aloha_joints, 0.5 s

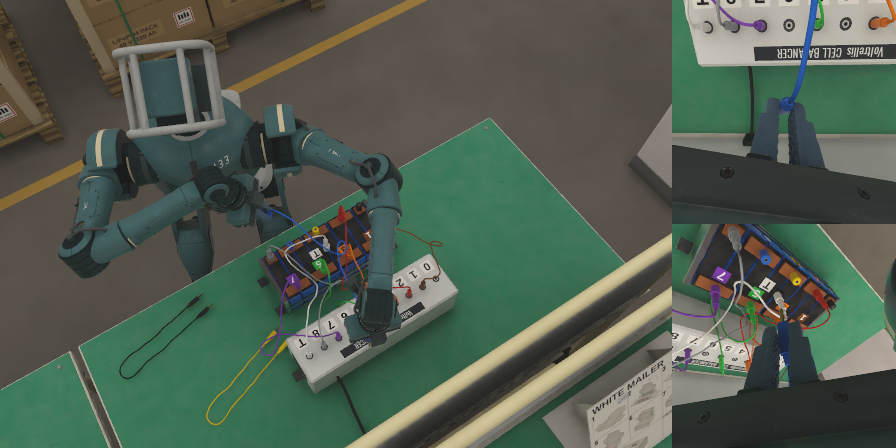R joints 110 3 -73 108 -70 74 -144, 236 147 326, -9 43 -90, -96 21 19, 10. L joints 121 39 -124 60 -58 94 23, 554 340 278, -6 -7 -100, -15 99 -6, 10. Torso joints 371. Base. Camera 973 262 1617, -47 3 -88, 15 99 -4
[2.119, 0.675, -2.163, 1.041, -1.015, 1.640, 0.402, 0.09, 1.916, 0.046, -1.282, 1.890, -1.216, 1.289, -2.519, 0.09, 0.371, 0.000, 0.000, 0.000]

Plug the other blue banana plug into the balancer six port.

[1.931, 0.673, -2.155, 0.884, -0.770, 1.802, 0.817, 0.00, 1.813, 0.032, -1.440, 2.074, -1.600, 1.058, -2.463, 0.01, 0.371, 0.000, 0.000, 0.000]
